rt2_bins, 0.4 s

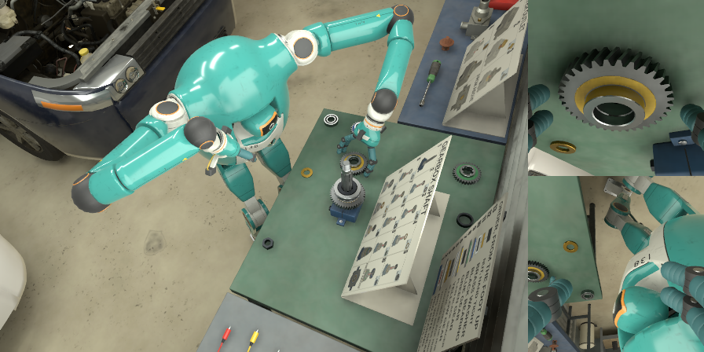R 277 -131 1073, -29 34 -89, -86 -51 8, 72, tips 0 -45 146, 12 44 147, -12 45 146. L 360 209 823, -5 -45 -89, 100 0 -6, 106, tips 0 62 145, 12 -61 147, -12 -61 147. Base. Camera 984 -316 1907, -57 19 -80, 54 82 -19

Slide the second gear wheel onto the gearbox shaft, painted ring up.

0 128 128 128 128 128 128 108 128 128 128 128 128 128 128 128 128 128 127 126 128 128 128 69 128 115 129 128 139 129 128 128 128 128 128 128
